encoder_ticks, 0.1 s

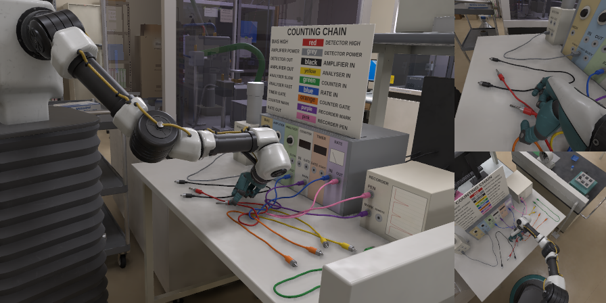R joints 18 45 65 89 -88 -45, 395 -415 818, -31 42 -85, 81 59 0, 37, tips 15 11 112, 15 83 114, 6 44 74, -10 40 67, -21 39 59. Torso joints 380. Base. Camera -408 -1117 1266, 71 65 -27, 68 -73 3
2250,2559,2784,3066,1048,1541,37,15,11,112,15,83,114,6,44,74,-10,40,67,-21,39,59,380,0,0,2048

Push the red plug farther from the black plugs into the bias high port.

2244,2570,2805,3078,1047,1557,38,15,10,114,15,83,115,6,44,74,-10,40,67,-21,39,60,380,0,0,2048
